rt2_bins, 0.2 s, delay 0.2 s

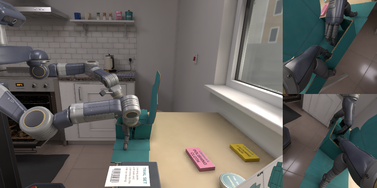R 618 -128 823, -6 2 -100, 4 100 2, 96, tips 15 -36 106, 21 130 107, 5 130 108, -13 131 105, -30 123 86. L 592 24 840, -11 6 -99, -88 46 12, 34, tips 15 -17 124, 24 -64 125, 6 -68 125, -10 -41 64, -21 -39 58. Base. Camera 662 -822 1231, 3 96 -26, 100 -3 1

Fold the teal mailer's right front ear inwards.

0 128 128 127 128 128 128 0 128 128 128 128 128 128 128 128 128 128 128 128 128 128 128 128 128 128 128 128 128 168 128 128 128 128 128 128 128 128 128 128 128 128 128 128 128 128 128 128
